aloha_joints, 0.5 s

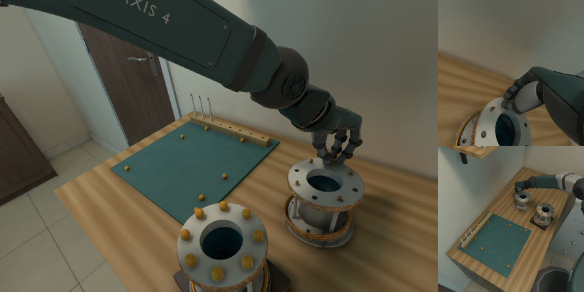R joints 17 48 77 11 2, 761 -203 135, 13 -2 -99, 94 -32 12, 4, tips 15 35 125, 21 54 126, 4 55 125. Torso joints 619. Base. Camera 403 -362 425, 44 70 -57, 79 -61 -13
[0.304, 0.845, 1.337, 0.188, 0.036, 0.04, 0.015, 0.035, 0.125, 0.021, 0.054, 0.126, 0.004, 0.055, 0.125, 0.619, 0.000, 0.000, 0.000]

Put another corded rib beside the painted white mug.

[0.305, 0.845, 1.337, 0.189, 0.036, 0.22, 0.015, 0.029, 0.125, 0.021, 0.065, 0.126, 0.004, 0.065, 0.125, 0.619, 0.000, 0.000, 0.000]
